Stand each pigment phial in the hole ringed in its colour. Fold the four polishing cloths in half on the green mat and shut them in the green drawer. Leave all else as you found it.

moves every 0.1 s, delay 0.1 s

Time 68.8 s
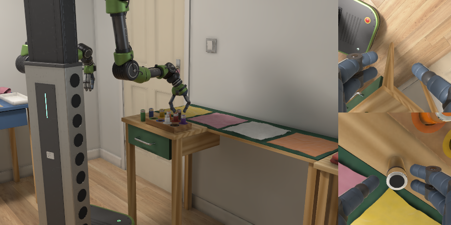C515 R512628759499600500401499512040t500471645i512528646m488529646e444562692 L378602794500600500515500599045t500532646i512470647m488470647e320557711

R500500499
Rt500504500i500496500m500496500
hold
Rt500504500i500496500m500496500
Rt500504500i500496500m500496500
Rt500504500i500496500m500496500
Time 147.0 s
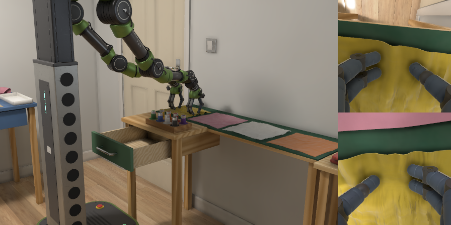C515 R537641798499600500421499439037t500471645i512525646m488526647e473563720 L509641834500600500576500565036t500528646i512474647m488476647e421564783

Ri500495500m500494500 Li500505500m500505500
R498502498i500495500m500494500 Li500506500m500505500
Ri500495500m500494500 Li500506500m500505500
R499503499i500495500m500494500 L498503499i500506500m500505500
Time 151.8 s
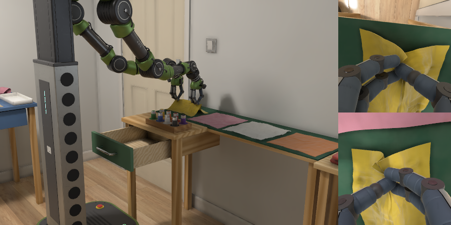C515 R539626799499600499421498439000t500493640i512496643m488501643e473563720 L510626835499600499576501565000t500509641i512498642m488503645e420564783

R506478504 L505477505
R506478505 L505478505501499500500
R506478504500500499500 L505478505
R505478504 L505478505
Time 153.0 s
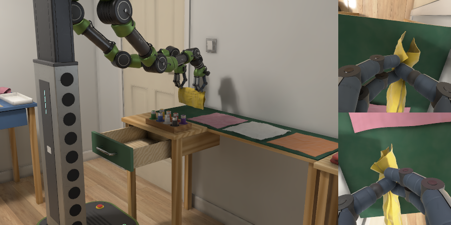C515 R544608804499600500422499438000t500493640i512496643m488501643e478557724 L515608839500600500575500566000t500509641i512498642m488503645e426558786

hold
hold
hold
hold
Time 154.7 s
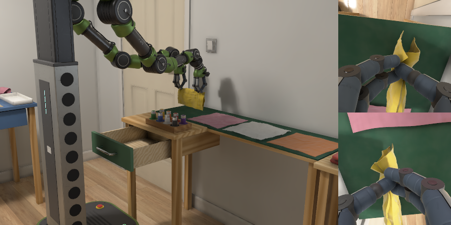C515 R544610803499600500422499438000t500493640i512496643m488501643e477558724 L514610838500600500575500566000t500509641i512498642m488503645e425559786

R491515493501500498500 L491516492501500499500
R489515492503500497500 L490516491502500497500
R488515490504500496500 L488515490503500496500
R487514490504500495500 L488514490504500495500
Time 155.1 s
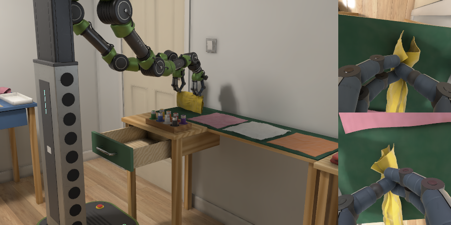C515 R541615801501600501422502438000t500493640i512496643m488501643e475561721 L512615836501600501575498566000t500509641i512498642m488503645e422562784

R487513489504500495500 L487513489504500495500
R487513489504500495500 L487513489504500495500
R487513489504500495500 L487513489504500496500
R486513489504500495500 L486513489504500496500i500512493
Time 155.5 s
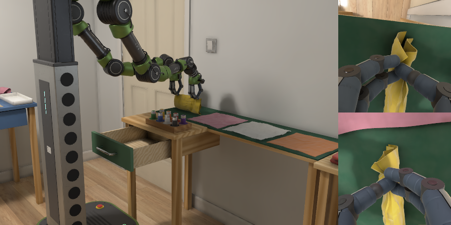C515 R537619798506600506422509438000t500493640i512496643m488501643e469568715 L508619833507600505575491566000t500509641i512498642m488503645e415569779

R486513489504500495500 L486513489504500496500
R486513488504501496500 L486513489504500495500
R487513488504500496500 L486513489504500495500
R487513489503500496500 L487513489504500495500
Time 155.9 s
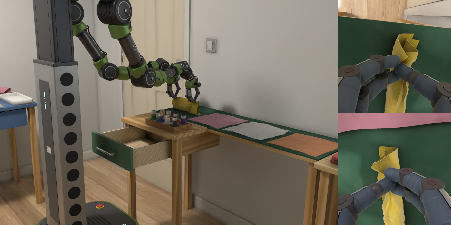C515 R533624795511599510422515439000t500493640i512495643m488501643e464574709 L504623830511599510574485565000t500509641i512498642m488503645e408575775

R487513489503500495500 L487514489503500495500
R487514490504500495500 L487514489503500495500
R487514489504500495500 L487514489504500495500
R487514490504500495500 L487514489504500496500
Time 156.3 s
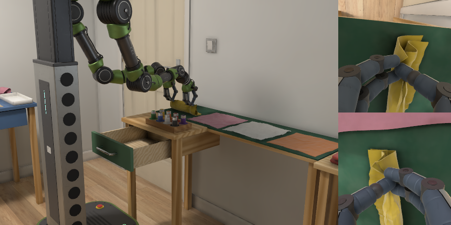C515 R530628792516598514423521440000t500493640i512495643m488501643e459578703 L501628827516598513573479565000t500509641i512498642m488503645e401579771

R487514489504500495500 L487514489504500496500
R487514489504500495500 L487514490504500496500
R487513489504500495500 L487514489504500495500
R487512489504500496500 L486512489504500495500
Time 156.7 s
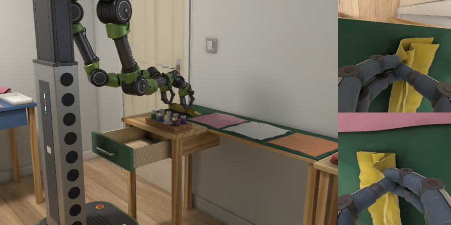C515 R526633789522596518425528441000t500493640i512495643m488501643e454582697 L497633824521596518572473563000t500509641i512498642m488503645e395582767

R486510488504500496500 L486510488503500495500
R486508488503500496500 L486508488503500496500
R486506489 L486506488
R487505490 L487504489
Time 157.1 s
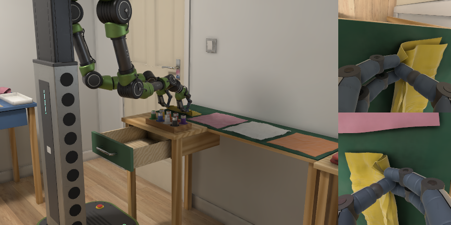C515 R522636785526594522426534442000t500493640i512495643m488501643e449584691 L493636820525594521571467562000t500509641i512498642m488503645e388584764

R489503491 L489502491
R491501493 L491502493
R493500494 L493501495
L495500496
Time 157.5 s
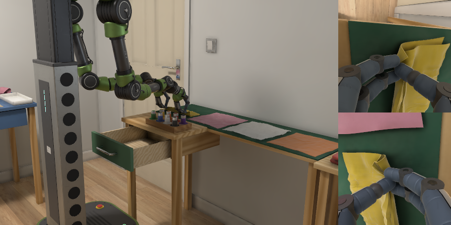C515 R519637783527594522426535442000t500493640i512495643m488501643e446585687 L490637818526594522571466562000t500509641i512498642m488503645e383586761

R497500497
hold
hold
hold
hold
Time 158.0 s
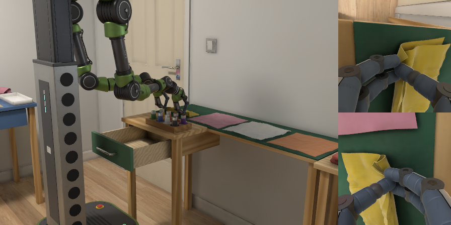C515 R518637782527594522426534442000t500493640i512495643m488501643e446586686 L489637817526594522571466562000t500509641i512498642m488503645e382586761

hold
R498499498t500515493i500489493m500488494 L498499498t500483491i500510495m500516490
R496499497t500503499i500504499m500501499 L496499497t500495498i500498500m500500497
R494499495t500489504i500519503m500517503 L494499495t500510503i500484503m500483501
R493499494t500483505i500525503m500522503 L493499495t500515505i500480504m500476502
R493499494t500482505m500521503 L493499494t500518505i500480504m500474502
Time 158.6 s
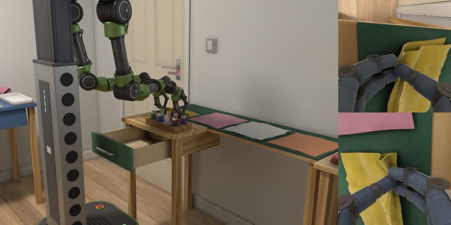C515 R517637781527594522426534442000t500490642i512504644m488507644e445586685 L488637816526594522571466562001t500511642i512491644m488496645e381586760

R493499494t500490503i500514502m500512502 L493500494t500510502i500489502m500485501
R493499495t500496501 L493500494
R493500494m500501500 L494500495i500499500m500499500
R493500494 L494499495t500499500
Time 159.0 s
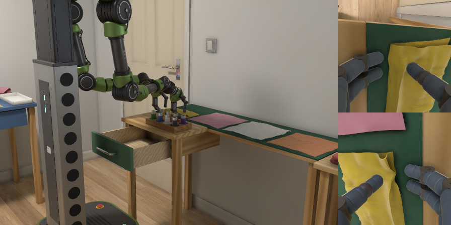C515 R515637780527594522426534442030t500476646i512522647m488523647e444586683 L486637814526594522571466562031t500525645i512477647m488477646e379587759

R493500494 L494499495
R494499494 L493499494
R494499495 L493499494
R494498495 L493498494
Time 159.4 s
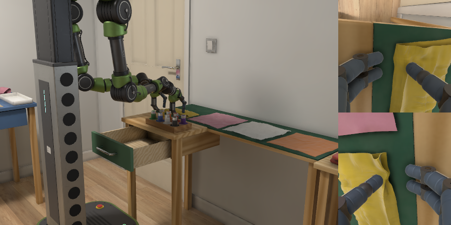C515 R513637778527594522426534442030t500476646i512523647m488523646e442587681 L484637813526594522571466562030t500524645i512477647m488476646e377587758

R493497495 L493497495
R493497494 L493497495
R493496494t500496500i500504500m500504501 L493496495t500505500i500496500m500496500
R495495496t500490500i500510500m500510501 L495495495t500510500i500490500m500490500
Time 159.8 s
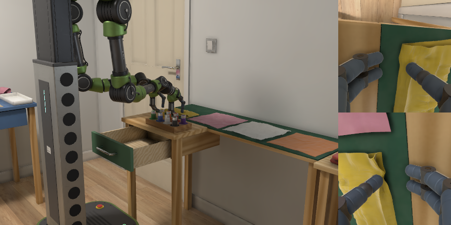C515 R511636776527594522426534442030t500476646i512523647m488523646e441587679 L482636811526594522571466562030t500524645i512477647m488476646e375587758

R497492497i500510500m500510500 L497493497t500510500i500491500m500491500
R498488498 L498488498
R498483499500500501500 L499482499
R500477501499500502500m500501500 L500476500499500501500
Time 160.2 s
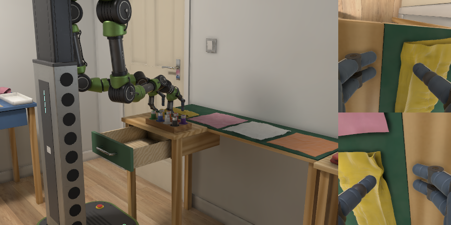C515 R510634775527594522426534442049t500466646i512532647m488532647e440587678 L481634810526594522571466562049t500534645i512468647m488468647e373587757

R502472502497500504500 L503472502497500503500
R507471506496500505500 L507471506496500505500
R511471509495500506500 L511472509495500506500
R515475512495500506500 L515475512495500506500
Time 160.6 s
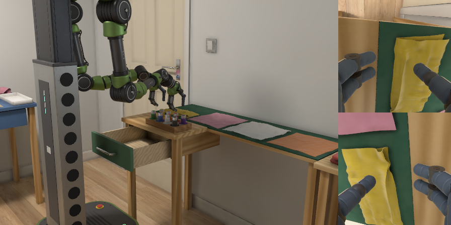C515 R511626776523595519425530441050t500466646i512533647m488533647e442587680 L482626811523595519572470563050t500534645i512467647m488467646e376587758

R518477515495500506500 L518478515495500506500
R520481516495500506500 L520481517495500506500
R522483518495500506500 L521483518495500507500
R523485518495500506500 L522485519495500507500
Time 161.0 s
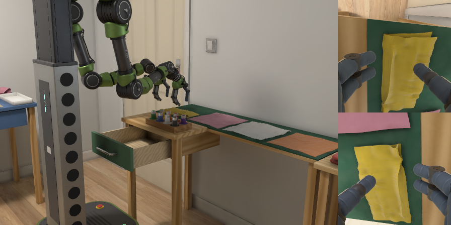C515 R517619781516598514423521440050t500466646i512533647m488533647e448585689 L488619816517598514573479565050t500534645i512467647m488467646e386585763

R523485518495500507500 L522485519495500506500
R523486518495500506500 L523486519495500506500
R523486518495500506500 L523485519495500506500
R523486518495500506500 L522486519495500506500
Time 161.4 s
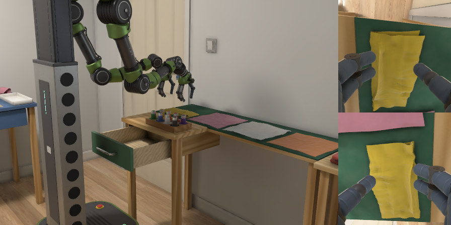C515 R524615787509599508422512439050t500466646i512533647m488533647e456580700 L495615822509599508575488565050t500534645i512467647m488467646e398580769

R522485518495500506500 L522486519495500506500
R520487517495500505500 L520487517495500505500
R518488515496500505500 L517488515496500504500
R514491511 L513491511497500503500
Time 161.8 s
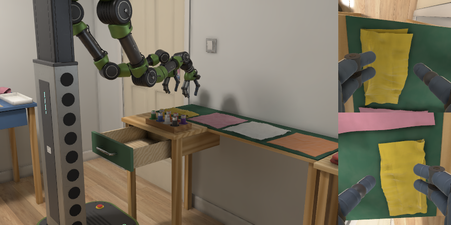C515 R531611793503600502421504438050t500466646i512533647m488533647e465573710 L502611828503600502575496566050t500534645i512467647m488467646e410573776

R509493507498500502500 L508493507498500502500
R504496503499500501500 L504496503
R501497501 L501497501
hold
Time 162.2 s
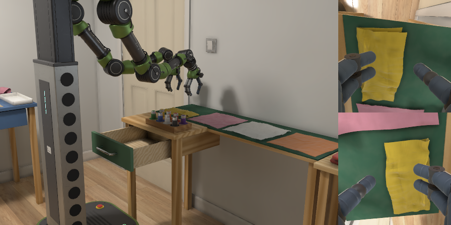C515 R534610795500600500421500438050t500466646i512533647m488533647e469568715 L505610830500600500575500566050t500534645i512467647m488467646e415569780

hold
hold
hold
B500494500
B500483500
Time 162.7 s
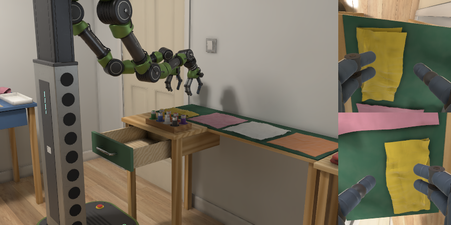C515 R534609795500600500421500438050t500466646i512533647m488533647e470568715 L505610831500600500575500566050t500534645i512467647m488467646e415569780

B500469501
B500458501
L503498495501500501500 B500448500
B500441500
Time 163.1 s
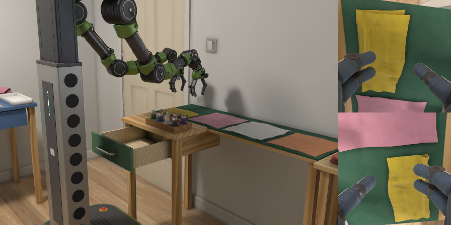C515 R543609785500600500421500438050t500466646i512533647m488533647e477568707 L513610820501600500575500566050t500534645i512467647m488467646e422569771

B501436500
B501434501
L499500500 B500435501
B500438501
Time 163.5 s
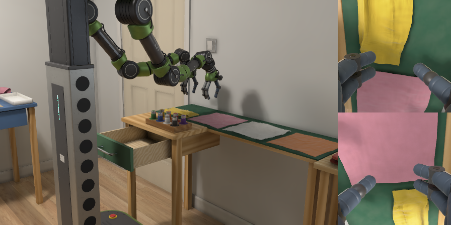C515 R560609764500600500422500438050t500466646i512533647m488533647e494568687 L531609800500600500575500566050t500534645i512467647m488467646e439569751

B500443500
B500450500
B500460500
B500471500
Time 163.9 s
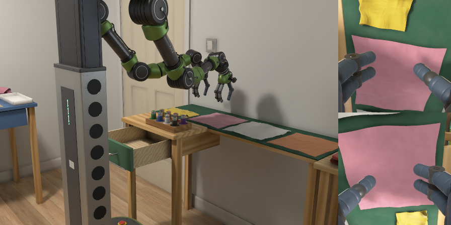C515 R575609746500600500422500438050t500466646i512533647m488533647e509568668 L546609781500600500575500566050t500534645i512467647m488467646e455569733

B500484500
hold
hold
hold
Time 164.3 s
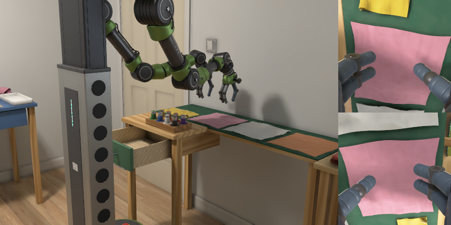C515 R579609742500600500422500438050t500466646i512533647m488533647e514568662 L549610777500600500575500566050t500534645i512467647m488467646e460569726

hold
hold
hold
hold
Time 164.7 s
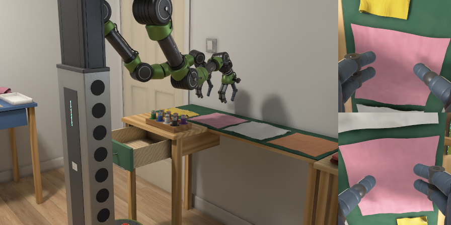C515 R578609743500600500422500438050t500466646i512533647m488533647e514568662 L549610778500600500575500566050t500534645i512467647m488467646e460569727

hold
hold
R499501500 L499501500
R500504500 L500504500
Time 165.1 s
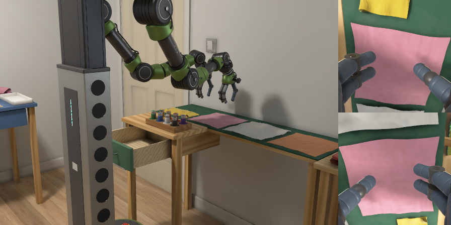C515 R578609743500600500422500438050t500466646i512533647m488533647e514568662 L549610778500600500575500566050t500534645i512467647m488467646e460569726

R500510500 L500510500
R501515500 L501516500
R501521500 L501521501
R501524501 L501523501
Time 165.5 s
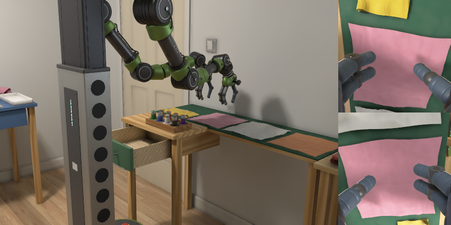C515 R579613743500600500422500438050t500466646i512533647m488533647e514568662 L549613778500600500575500566050t500534645i512467647m488467646e460569726

R501525501500500500500 L501525501
R501525501 L501525501
R501526501 L501526501
R502526501 L501525501500501500500
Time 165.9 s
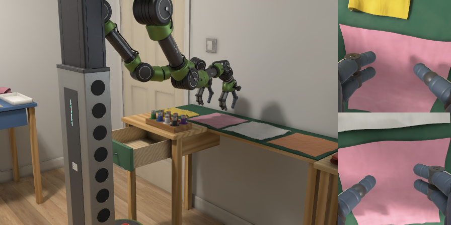C515 R579621743500600500422500438050t500466646i512533647m488533647e514568662 L550621779500600500575500566050t500534645i512467647m488467646e460569727

R502526501500500500500 L501526501
R502526501 L502525502
R501526501 L502525502499500500500
R501525501 L502525502
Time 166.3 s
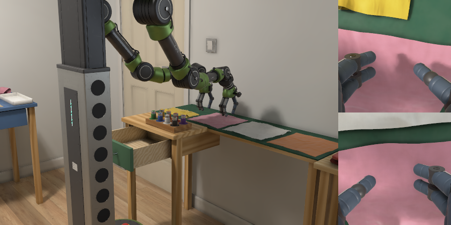C515 R580630744500600499422499438050t500466646i512533647m488533647e515567663 L551630779499600500575501566050t500534645i512467647m488467646e461568727

R501524501 L501524501
R501522501500500500500 L501522500
R500517500 L500517500
R500511500 L500512500
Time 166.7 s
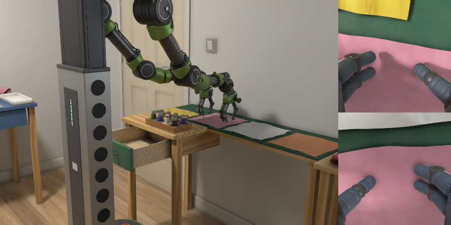C515 R581637745499600499422499438050t500466646i512533647m488533647e516565665 L551637780499600499575501566050t500534645i512467647m488467646e463566728

R500506500
hold
R499500499
hold
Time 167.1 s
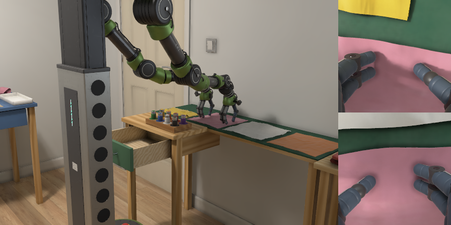C515 R581640745499600499422499438050t500466646i512533647m488533647e517564666 L552640780499600499575501566050t500534645i512467647m488467646e464565729

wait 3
R499500499 L499501499
R499502499 L499502499
R499503499 L499502499
R499503499t500505500i500496500m500496500 L499502500t500496500i500504500m500504500
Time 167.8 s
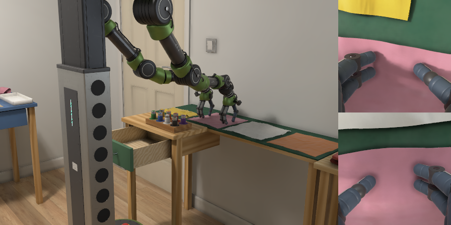C515 R581640745499600499422499438050t500466646i512533647m488533647e517564666 L552640780499600499575501566050t500534645i512467647m488467646e464565729

Ri500495500m500495500 Lt500495500i500505500m500505500
R499501499t500505500i500495500m500495500 L499501500
R499502499t500506500i500495500m500495500 L499502499t500495500i500505500m500505500
R499503499i500495500m500495500 Lt500495500i500506500m500505500
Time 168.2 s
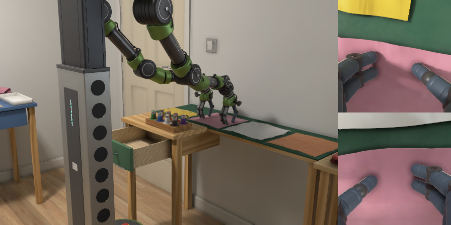C515 R581641745500600500422500438044t500468646i512529647m488529647e517564666 L552641780499600499575501566044t500531645i512469647m488471647e464565729

Rt500506500i500495500m500495500 Lt500495500m500505500
R498503498t500501499i500495500m500495500 Lt500495500i500501500m500505500
Ri500494500m500495500 Lt500495500m500505500
Ri500494500m500495500 Lt500495500m500505500
